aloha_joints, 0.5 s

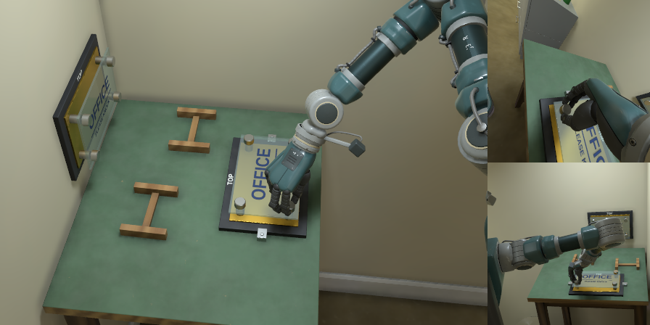R joints 45 108 -84 120 118 -19 -50, 321 -379 911, 0 0 -100, 82 57 0, 17, tips 14 30 125, 24 62 126, 6 62 125, -10 41 58, -21 40 53. Torso joints 750. Base. Camera 597 399 1919, -15 -67 -73, -98 21 1
[0.779, 1.883, -1.472, 2.094, 2.066, -0.332, -0.881, 0.18, 0.014, 0.030, 0.125, 0.024, 0.062, 0.126, 0.006, 0.062, 0.125, -0.010, 0.041, 0.058, -0.021, 0.040, 0.053, 0.750, 0.000, 0.000, 0.000]

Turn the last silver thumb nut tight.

[0.457, 1.930, -1.261, 2.159, 1.655, -0.120, -0.282, 0.02, 0.018, 0.048, 0.119, 0.022, 0.052, 0.123, 0.006, 0.054, 0.122, -0.010, 0.043, 0.056, -0.022, 0.042, 0.051, 0.749, 0.000, 0.000, 0.000]
